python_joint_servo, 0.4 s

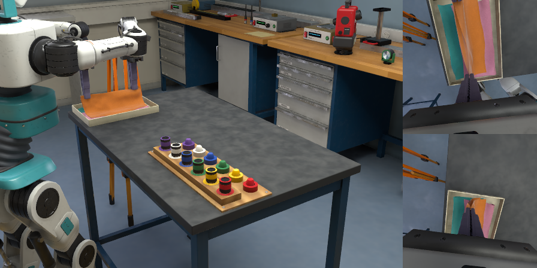R joints 87 11 -83 54 -96 94 -107, 591 -97 61, -1 -2 -100, -51 -86 2, 2. L joints 91 16 -91 98 -88 88 51, 413 9 60, -1 -2 -100, -52 -86 2, 2. Torso joints 360. Base. Camera -960 -1214 628, 82 42 -39, 45 -89 -2
right.servo_j([1.524, 0.190, -1.456, 0.936, -1.679, 1.643, -1.863])
right.gripper.move(0.002)
left.servo_j([1.592, 0.279, -1.587, 1.706, -1.536, 1.544, 0.882])
left.gripper.move(0.002)
torso.move(0.360)
base.move(0.000, 0.000, 0.000)

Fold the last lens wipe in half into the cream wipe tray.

right.servo_j([1.559, 0.293, -1.429, 1.072, -1.646, 1.692, -1.829])
right.gripper.move(0.000)
left.servo_j([1.644, 0.210, -1.551, 1.699, -1.491, 1.592, 0.949])
left.gripper.move(0.004)
